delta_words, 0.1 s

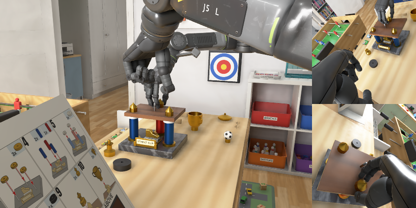R 13 242 948, 1 100 1, -63 1 -78, 29, tips 15 25 124, 24 68 125, 6 69 125, -10 40 66, -21 39 59. L 1 125 579, 12 99 8, 53 0 -85, 28, tips 16 -17 107, 16 -76 108, 6 -44 74, -10 -40 66, -21 -39 60. Base. Camera 1125, 0 25 97, 100 0 0

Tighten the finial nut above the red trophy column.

R right 1 ccw 27 open 1t500500500i500500500m500500500r500500500l500500500 L right 0 close 1t500500500i500500500m500500500r500500500l500500500 B500500500
